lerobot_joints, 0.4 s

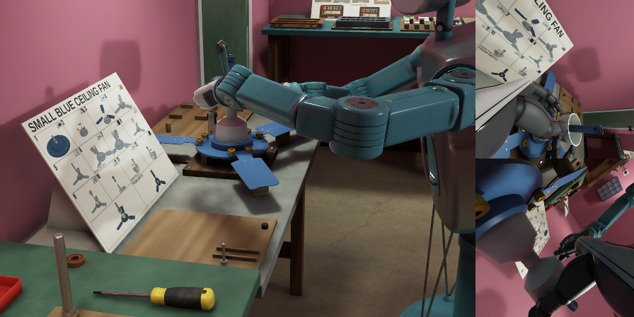R joints 71 29 -63 112 -22 -28 -22, 664 2 193, 98 8 20, -8 100 2, 96, tips 15 -12 123, 24 106 124, 6 106 125. L joints 112 57 -86 92 132 -34 75, 670 147 255, 0 -100 0, -82 0 57, 17, tips 15 -31 124, 24 -63 125, 6 -63 126. Torso joints 96. Base. Camera 288 1520 616, 22 -91 -36, -97 -23 -2
{"right_j1.pos": 70.6, "right_j2.pos": 29.1, "right_j3.pos": -62.9, "right_j4.pos": 112.4, "right_j5.pos": -21.5, "right_j6.pos": -28.1, "right_j7.pos": -22.2, "right_grip.pos": 100, "right_thumb_x.pos": 15.2, "right_thumb_y.pos": -12.1, "right_thumb_z.pos": 123.0, "right_index_x.pos": 24.0, "right_index_y.pos": 106.2, "right_index_z.pos": 124.1, "right_middle_x.pos": 6.1, "right_middle_y.pos": 106.3, "right_middle_z.pos": 125.5, "left_j1.pos": 112.2, "left_j2.pos": 57.2, "left_j3.pos": -86.3, "left_j4.pos": 92.4, "left_j5.pos": 132.5, "left_j6.pos": -33.6, "left_j7.pos": 74.6, "left_grip.pos": 18, "left_thumb_x.pos": 15.3, "left_thumb_y.pos": -31.1, "left_thumb_z.pos": 124.3, "left_index_x.pos": 24.0, "left_index_y.pos": -62.8, "left_index_z.pos": 125.4, "left_middle_x.pos": 6.3, "left_middle_y.pos": -63.3, "left_middle_z.pos": 125.6, "t1.pos": 96.1, "forward.pos": 0.0, "left.pos": 0.0, "turn_left.pos": 0.0}

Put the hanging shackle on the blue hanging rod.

{"right_j1.pos": 70.1, "right_j2.pos": 32.5, "right_j3.pos": -64.4, "right_j4.pos": 125.7, "right_j5.pos": -18.9, "right_j6.pos": -38.3, "right_j7.pos": -25.1, "right_grip.pos": 100, "right_thumb_x.pos": 15.6, "right_thumb_y.pos": -12.2, "right_thumb_z.pos": 123.0, "right_index_x.pos": 23.9, "right_index_y.pos": 106.3, "right_index_z.pos": 124.4, "right_middle_x.pos": 6.0, "right_middle_y.pos": 106.6, "right_middle_z.pos": 125.4, "left_j1.pos": 112.2, "left_j2.pos": 57.2, "left_j3.pos": -86.3, "left_j4.pos": 92.4, "left_j5.pos": 132.5, "left_j6.pos": -33.7, "left_j7.pos": 74.6, "left_grip.pos": 17, "left_thumb_x.pos": 15.5, "left_thumb_y.pos": -31.2, "left_thumb_z.pos": 124.3, "left_index_x.pos": 24.0, "left_index_y.pos": -62.6, "left_index_z.pos": 125.3, "left_middle_x.pos": 6.3, "left_middle_y.pos": -63.2, "left_middle_z.pos": 125.6, "t1.pos": 96.1, "forward.pos": 0.0, "left.pos": 0.0, "turn_left.pos": 0.0}
